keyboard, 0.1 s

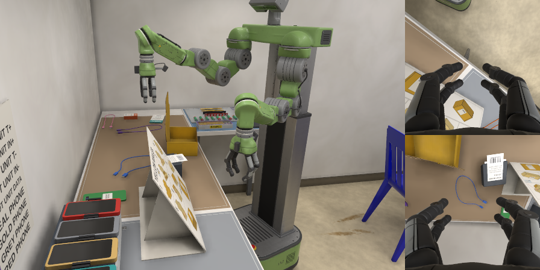R -230 333 1335, 1 100 -2, 28 -2 -96, 89, tips 19 -53 147, 18 52 147, -18 52 147, -18 -53 147. L 155 528 1005, 0 100 0, 77 0 -64, 36, tips 18 26 146, 18 -26 147, -18 -26 146, -18 26 147. Base. Camera 1464, 1 35 93, 100 -3 0

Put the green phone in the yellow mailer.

B 23 -2 2.6
